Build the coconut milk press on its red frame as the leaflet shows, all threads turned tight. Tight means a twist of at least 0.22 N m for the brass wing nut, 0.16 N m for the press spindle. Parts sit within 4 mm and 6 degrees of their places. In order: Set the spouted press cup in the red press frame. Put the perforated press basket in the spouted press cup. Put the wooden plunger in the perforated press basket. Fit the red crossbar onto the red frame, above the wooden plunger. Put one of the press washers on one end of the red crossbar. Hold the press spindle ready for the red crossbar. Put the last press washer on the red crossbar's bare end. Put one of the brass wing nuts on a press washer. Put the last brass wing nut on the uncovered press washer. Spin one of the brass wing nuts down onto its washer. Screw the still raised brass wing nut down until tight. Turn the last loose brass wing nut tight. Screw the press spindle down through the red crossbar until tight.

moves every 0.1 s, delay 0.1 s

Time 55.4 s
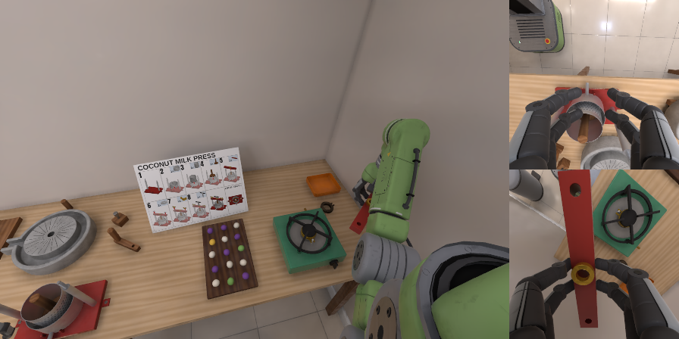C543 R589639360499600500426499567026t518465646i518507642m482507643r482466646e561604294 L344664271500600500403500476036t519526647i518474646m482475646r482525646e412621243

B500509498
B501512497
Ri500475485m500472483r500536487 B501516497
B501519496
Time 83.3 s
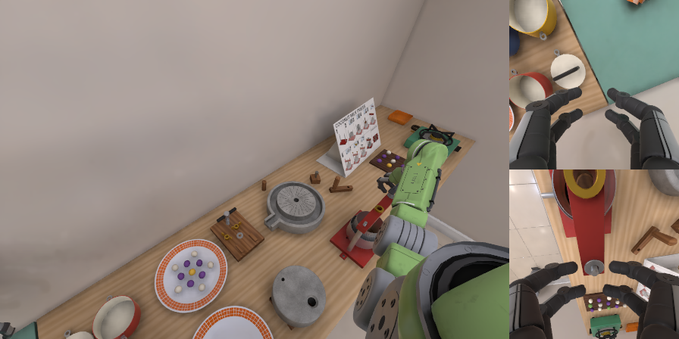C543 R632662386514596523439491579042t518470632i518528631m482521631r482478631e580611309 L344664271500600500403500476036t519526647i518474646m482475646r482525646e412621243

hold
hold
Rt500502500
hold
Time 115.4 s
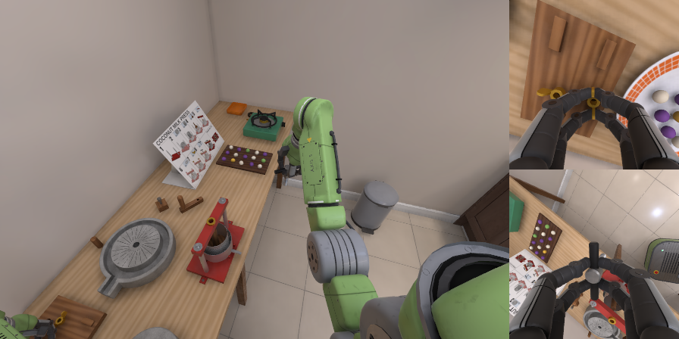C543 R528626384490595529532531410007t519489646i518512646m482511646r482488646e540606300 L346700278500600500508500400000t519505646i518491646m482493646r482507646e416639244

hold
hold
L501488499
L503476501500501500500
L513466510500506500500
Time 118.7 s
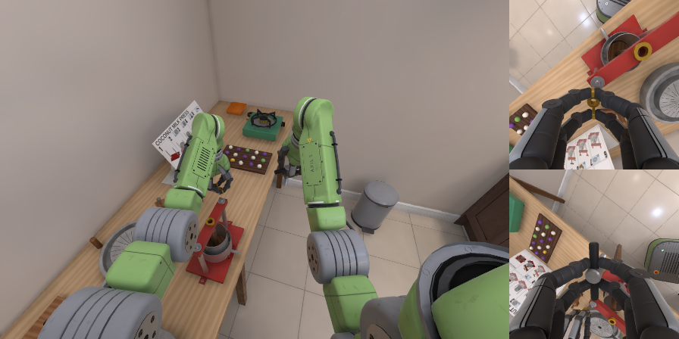C543 R527626384490595529532531410007t518489646i518512646m482512646r482488646e539606299 L467648383501600501418502443000t519505646i518491646m482493646r482507646e458595305

hold
L498499497
L498499496
L498499496
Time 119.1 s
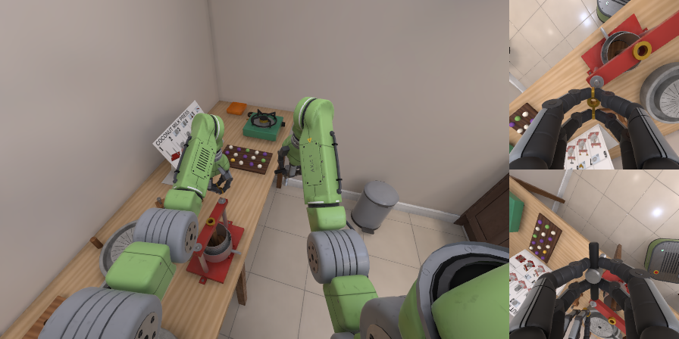C543 R528626384490595529532531410007t518489646i518512646m482512646r482488646e540606299 L467648382502600502418502443000t519505646i518491646m482493646r482507646e458596305

L498498497500500500500
hold
hold
L503502491
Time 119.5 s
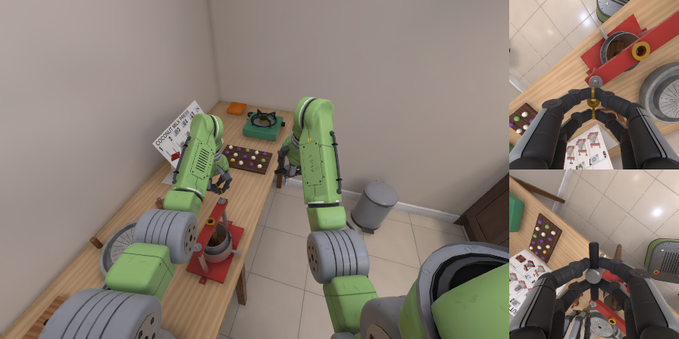C543 R528626384490595529532531410007t518489646i518512646m482512646r482488646e540606299 L466648382502600502418502443000t519505646i518491646m482493646r482507646e458596304

L505506485
L504509485499500500500
L502507490
L501506494
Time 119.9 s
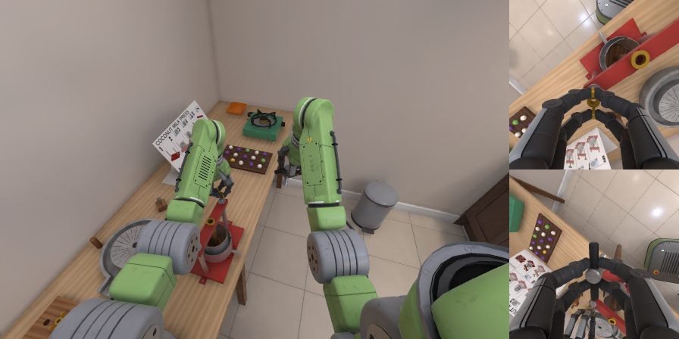C543 R528626384490595529532531410007t518489646i518512646m482512646r482488646e539606299 L468651378501600501418502443000t519505646i518491646m482493646r482507646e458602301

L500506497
L499504498
L499504498500502500500
L499504497500511500500
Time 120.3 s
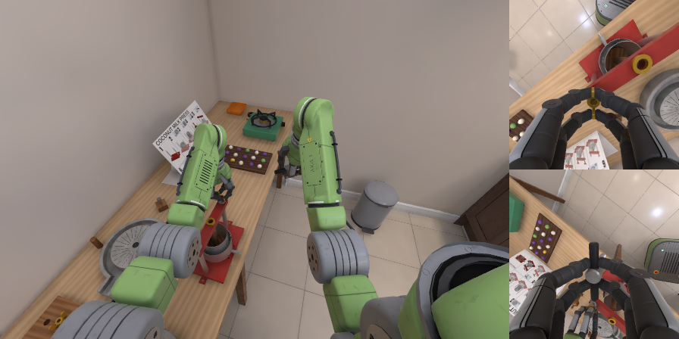C543 R528626384490595529532531410007t518489646i518512646m482512646r482488646e539606299 L468654378502600501418502443000t519505646i518491646m482493646r482507646e458604301

L499501497500522500500
L498500497500532500500
L498500497500538500500
L498500497499539500500
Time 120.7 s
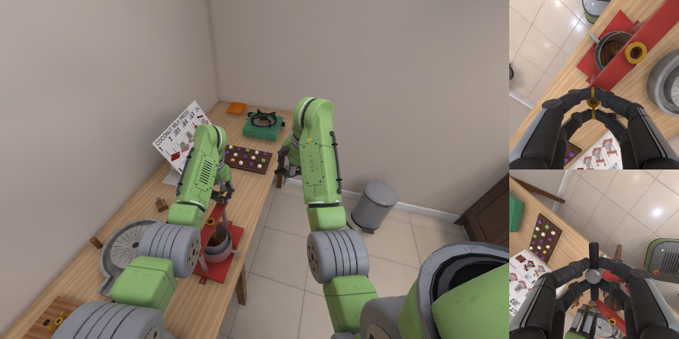C543 R528626384490595529532531410007t518489646i518512646m482512646r482488646e539606299 L468654378502600501405502469000t519505646i518491646m482493646r482506646e458603301

L498500497499535500500
L498500496500522500500
L498500496
hold
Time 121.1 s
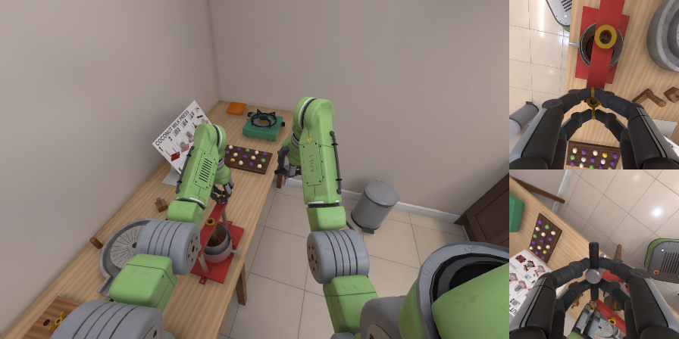C543 R527626384490595529532531410007t518489646i518512646m482512646r482488646e539606299 L468654378502600499401502516000t519505646i518491646m482493646r482507646e458601301

hold
Lt500486493i500523488m500521489r500480490
Lt501500500i500501500m500501500r500499500
Lt500501500i500499500m500499500r500501500
Lt500501500i500499500m500499500r500501500
Lt500502499i500499499m500499499r500501499
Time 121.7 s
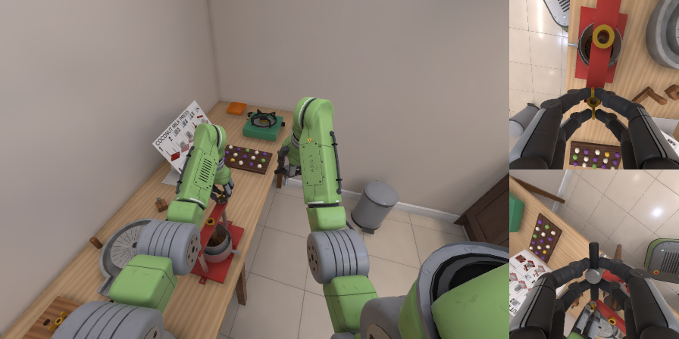C543 R527626384490595529532531410007t518489646i518512646m482512646r482488646e539606299 L468654378502600500402502517002t519507647i518489647m482491647r482508646e458602301

Lt500502499i500499499m500498499r500502499
Lt500509500i500493500m500492500r500508500
Li500492500m500491500
Li500494500m500494501
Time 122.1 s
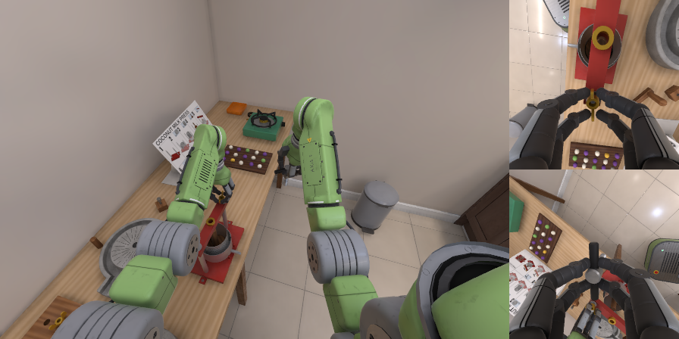C543 R528626384490595529532531410007t518489646i518512646m482512646r482488646e539606299 L468655378502600499402502517011t519512646i518485647m482486646r482513646e458602301

Rt501525486i499462474m499462474r499535478 Li500499499m500499500
Li500502500
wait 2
L499489498
L498478497
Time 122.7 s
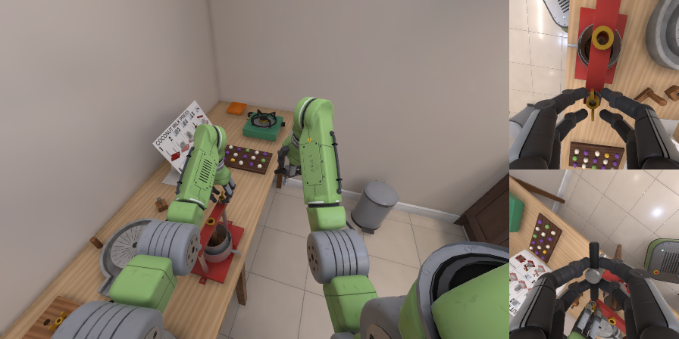C543 R528626384490595529532531410007t519489646i518512646m482511646r482488646e539606299 L468655378502600499402502517017t519516646i518483647m482483646r482517646e458602301

L492474493500501500500i500501500m500501500r500499500
L483478486500502500500
L467489476
L454502467500502500500
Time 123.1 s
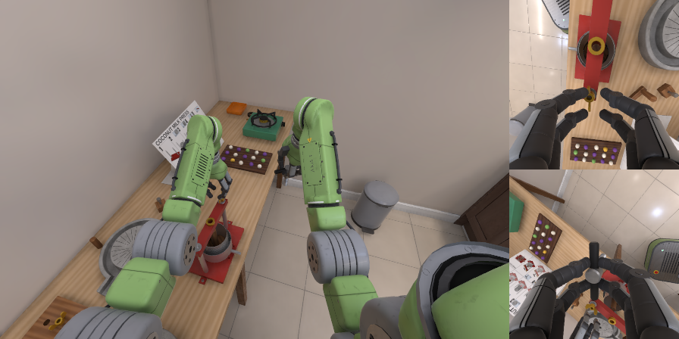C543 R528626384490595529532531410007t519489646i518512646m482511646r482488646e539606299 L465646375502600500402502518016t519516646i518484647m482483646r482516646e456601300

L448511462499502500500
L447515461499502500500
L447517462499502501500
L448519462499502501500
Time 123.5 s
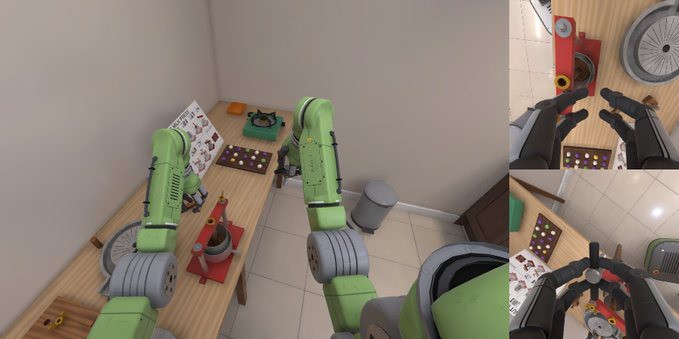C543 R528626384490595529532531410007t519489646i518512646m482511646r482488646e540606299 L444649361502600501402502521016t519516646i518484647m482484646r482516646e447612288

L448519462499502501500
L448518462499503501500
L448517463499503501500
L448517463499502500500
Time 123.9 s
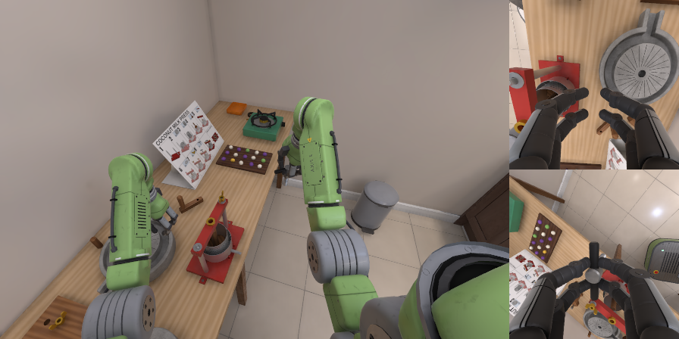C543 R528626384490595529532531410007t519489646i518512646m482511646r482488646e540606299 L422657345501600501403501524016t519516646i518484647m482484646r482516646e438620274

L447518462499502500500
L448517462500503501500
L449516463
L449516463499502501500
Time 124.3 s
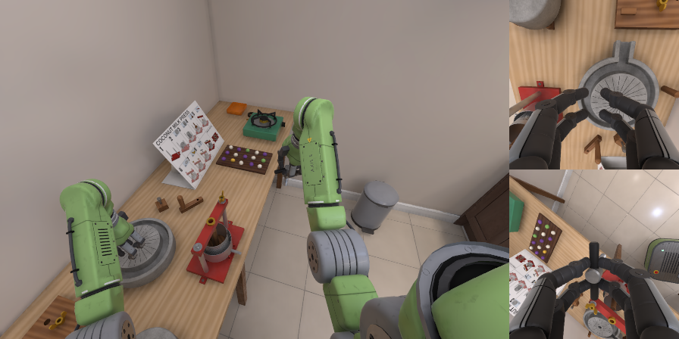C543 R528626384490595529532531410007t519489646i518512646m482511646r482488646e540606299 L399664330501600500404501528016t519516646i518484647m482484646r482516646e431625263

L449517463499502501500
L450518463500502501500
L450518464500502501500
L450520464500502501500
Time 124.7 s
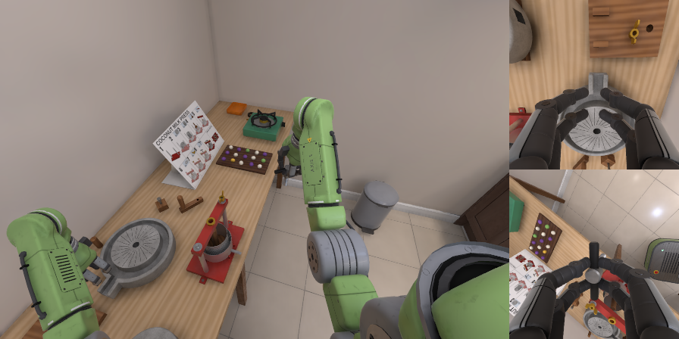C543 R528626384490595529532531410007t519489646i518512646m482511646r482488646e540606300 L377672314501600500405501531016t519516646i518484647m482484646r482516646e424629256

L452523465
L453524466500501501500
L460523471
L469519477500501501500
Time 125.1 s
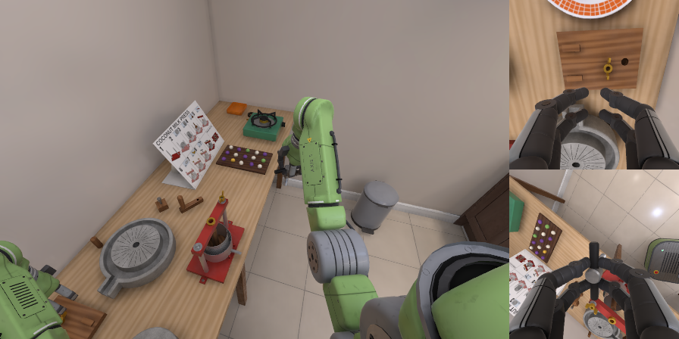C543 R528626384490595529532531410007t519489646i518512646m482511646r482488646e540606300 L356682299501600500406501533016t519516646i518484647m482484646r482516646e416630252

L483511486
L495503495
hold
hold
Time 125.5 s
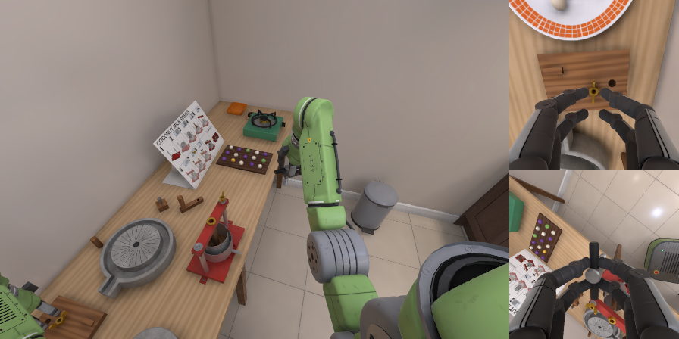C543 R528626384490595529532531410007t519489646i518512646m482511646r482488646e540606300 L347688292501600500406501534016t519516646i518484647m482484646r482516646e412631251

L502499500500500501500
L501499500
L501504500
L502513500
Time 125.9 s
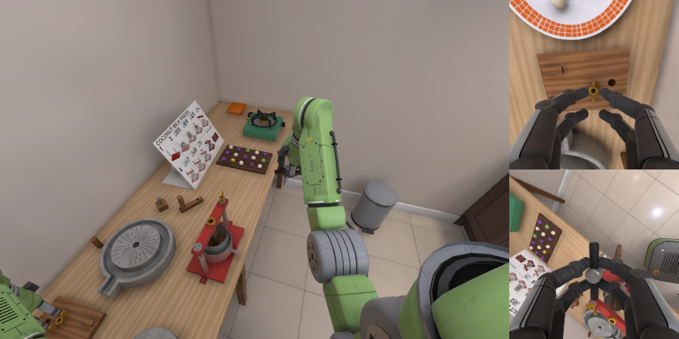C543 R528626384490595529532531410007t519489646i518512646m482511646r482488646e540606300 L347688293500600500406500534016t519516646i518484647m482484646r482516646e412631251

L502519500
L502521500
L502520500
L501516500
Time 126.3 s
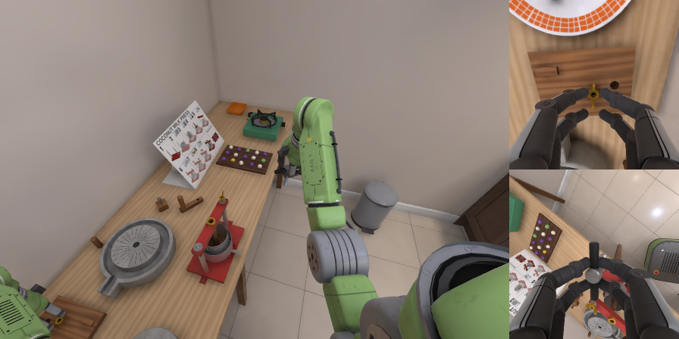C543 R528626384490595529532531410007t519489646i518512646m482511646r482488646e540606300 L347695293500600500406500534016t519516646i518484647m482484646r482516646e412632251

L500510499
hold
hold
hold
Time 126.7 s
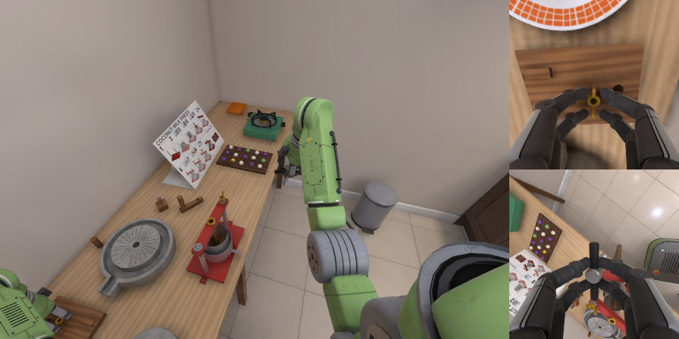C543 R528626384490595529532531410007t519489646i518512646m482511646r482488646e540606300 L347700293500600500406500534016t519516646i518484647m482484646r482516646e412633251

Lt500495500i500505500m500504500r500496500
hold
Lt500495500i500505500m500504500r500496500
Lt500495500i500505500m500504500r500496500
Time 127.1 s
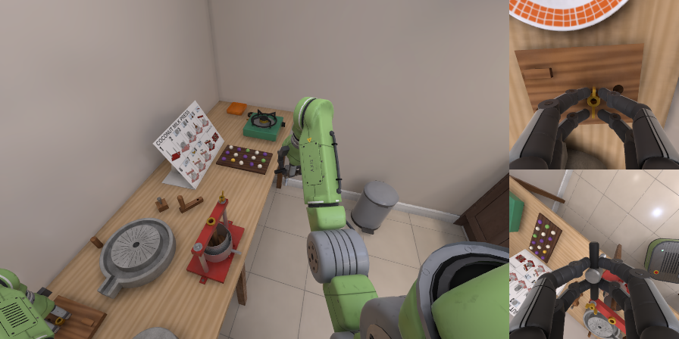C543 R528626384490595529532531410007t519489646i518512646m482511646r482488646e540606300 L347700293500600500406500534008t519512646i518488647m482487646r482513646e412633251

Lt500495500i500505500m500504500r500496500
Lt500495500i500505500m500504500r500496500
Lt499500500i500501500m500505500r500496500
Lm500502500r500498500
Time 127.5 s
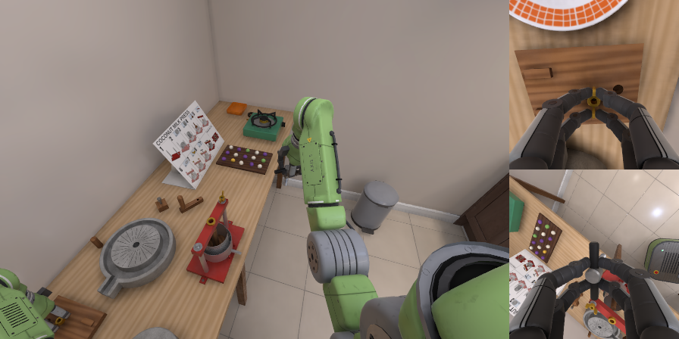C543 R528626384490595529532531410007t519489646i518512646m482511646r482488646e540606300 L347700293500600500406500534001t519508647i518491648m482490647r482509647e412633251

Lt500489494i500517491m500514493r500486493
Lt500477488i500531482m500528483r500472483
Lt500471482i500539472m500537473r500462473
Lm500536474r500464474
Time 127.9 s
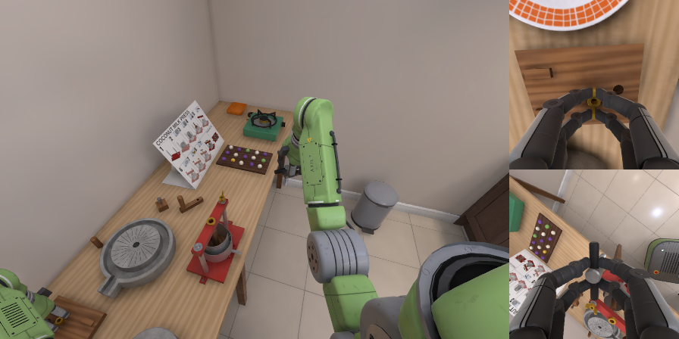C543 R528626384490595529532531410007t519489646i518512646m482511646r482488646e540606300 L347700293500600500406500534000t518507646i518493646m482493646r482507646e412633251

Lm500536475
Lr500465475
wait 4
L502499500
hold
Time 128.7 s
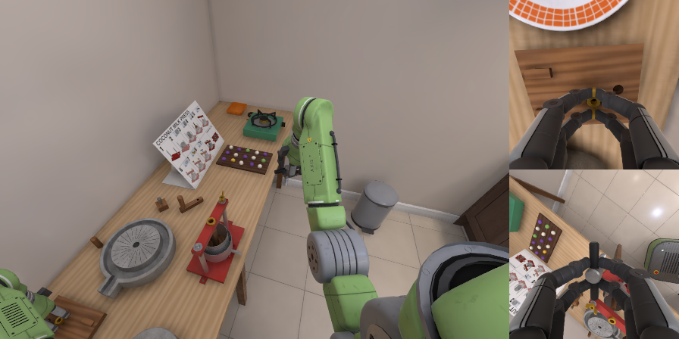C543 R528626384490595529532531410007t519489646i518512646m482511646r482488646e540606300 L347700293500600500406500534000t518506646i518493646m482493645r482506645e412633251

L502499500
hold
hold
L501488499
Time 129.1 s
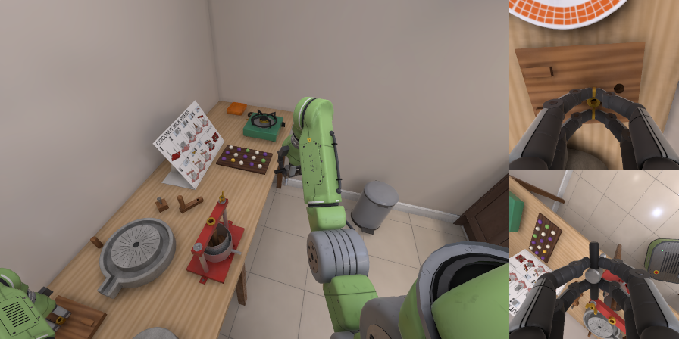C543 R528626384490595529532531410007t519489646i518512646m482511646r482488646e540606300 L348700294500600500406500534000t518506646i518493646m482493645r482506645e413633251

L503477500500501500500
L513467504500504500500
L527461509500506500500
L541462514500507500500
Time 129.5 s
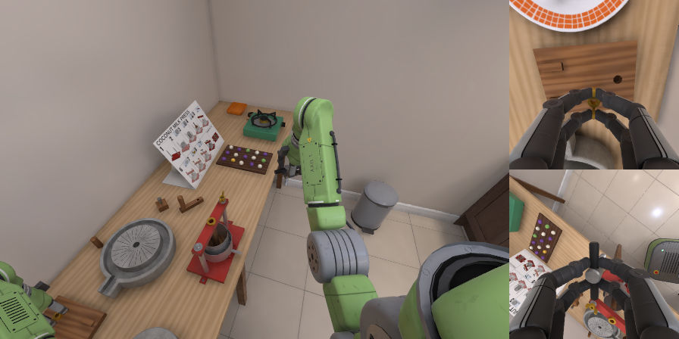C543 R528626384490595529532531410007t519489646i518512646m482511646r482488646e540606300 L352690295499600500407499538000t518506646i518493646m482493645r482506645e415633251

L551467518499507500500
L556472520499508499500
L557474521500508499500
L556475520500508499500
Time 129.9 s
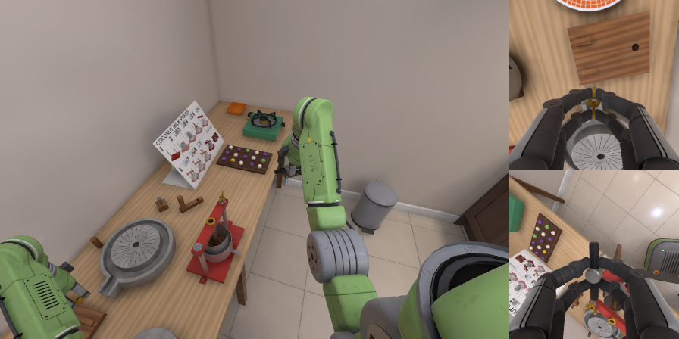C543 R528626384490595529532531410007t519489646i518512646m482511646r482488646e540606300 L373676303499600500412499548000t518506646i518493646m482493645r482506645e425632250

L556475520500509499500
L557474520500510499500
L557474520499510499500
L557474520499509499500
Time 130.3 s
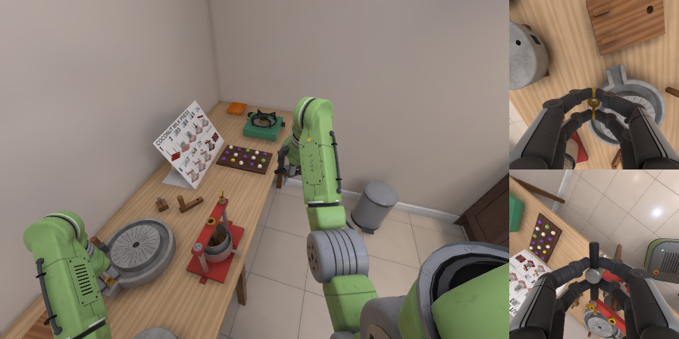C543 R528626384490595529532531410007t519489646i518512646m482511646r482488646e540606300 L397665312498600500419498559000t518506646i518493646m482493645r482506645e435629249

L556474520500509499500
L556474520500509498500
L557475520500509498500
L557477520500509499500
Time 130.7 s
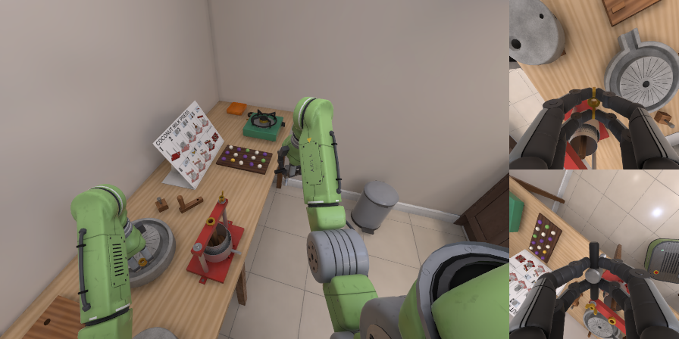C543 R528626384490595529532531410007t519489646i518512646m482511646r482488646e540606300 L421654322499600500428500569000t518506646i518493646m482493645r482506645e441621252

L557480520500508499500
L559484521500508499500
Re500501501 L558490521500507499500e517485519
L550499517501505499500e516492517
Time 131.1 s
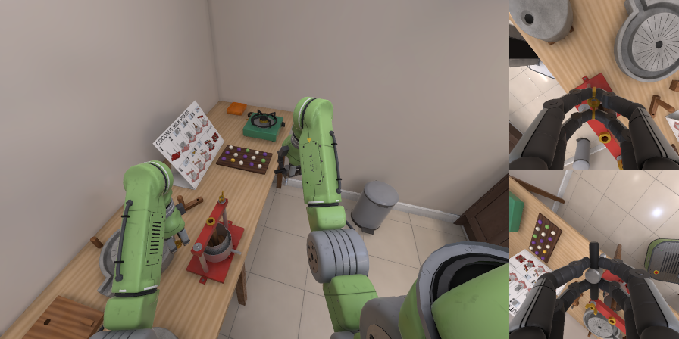C543 R528626384490595529532531410007t519489646i518512646m482511646r482488646e540606300 L446647331499600499437500578000t518506646i518493646m482493645r482506645e447612258

L540506513501504499500e513499514
L522505507e507501509
L506501502t501474483i499538473m499536474r499465475e502501504
L500500498
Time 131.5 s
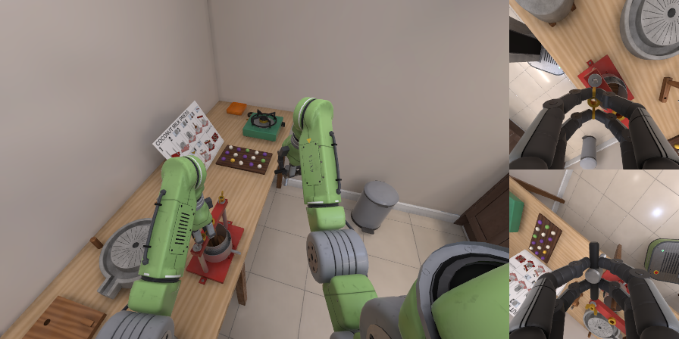C543 R528627384490595529532531410007t519489646i518512646m482511646r482488646e539606299 L460648336499600499441500581000t518506646i518493646m482493645r482506645e452610263

hold
hold
hold
L499500499
L498500499
